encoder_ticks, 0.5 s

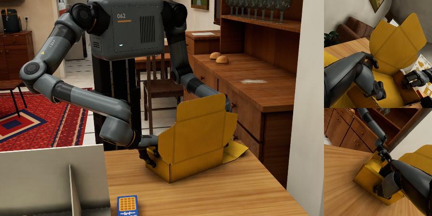R joints 21 51 -42 94 108 -56 -81, 466 -139 46, 2 30 -95, -3 95 30, 8, tips 17 34 122, 25 58 123, 6 58 122, -14 44 59. L joints -11 13 -10 96 90 -44 -1, 472 68 63, 0 -97 -22, -100 -2 6, 25, tips 18 -18 107, 27 -74 109, 6 -44 73, -13 -41 66. Torso joints 763. Base. Camera 1414 -721 589, -80 52 -30, 55 84 -3
2285,2629,1574,3114,3273,1414,1124,8,17,34,122,25,58,123,6,58,122,-14,44,59,1926,2198,1938,3140,3071,1548,2037,25,18,-18,107,27,-74,109,6,-44,73,-13,-41,66,763,0,0,2048

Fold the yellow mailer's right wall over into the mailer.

2379,2649,1422,3188,3031,1454,1398,0,21,64,108,23,46,118,6,48,118,-14,43,57,1928,2197,1942,3131,3078,1544,2035,25,17,-19,107,26,-75,108,6,-44,73,-13,-41,65,761,0,0,2047
